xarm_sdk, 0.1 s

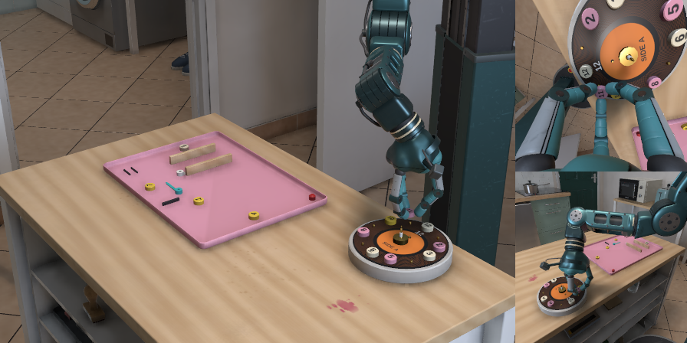R 165 400 66, 0 0 -100, 92 -40 0, 18, tips 0 -16 152, 15 8 152, -17 10 152. Base. Camera 683 1746 860, -15 -88 -45, -98 18 -2
arm.set_servo_cartesian([165.0, 400.1, 66.0, -180.0, -0.3, 66.2])
arm.set_gripper_position(103)
arm.move_thumb(0.0, -15.8, 152.2)
arm.move_index(14.5, 8.4, 151.7)
arm.move_middle(-16.6, 9.6, 152.0)
base.move(0.0, 0.0, 0.0)

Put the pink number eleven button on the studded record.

arm.set_servo_cartesian([161.3, 400.6, 53.9, -179.6, 0.1, 71.2])
arm.set_gripper_position(18)
arm.move_thumb(0.0, -12.4, 150.8)
arm.move_index(11.7, 6.5, 150.3)
arm.move_middle(-12.7, 6.7, 150.4)
base.move(-0.1, 0.0, 0.0)
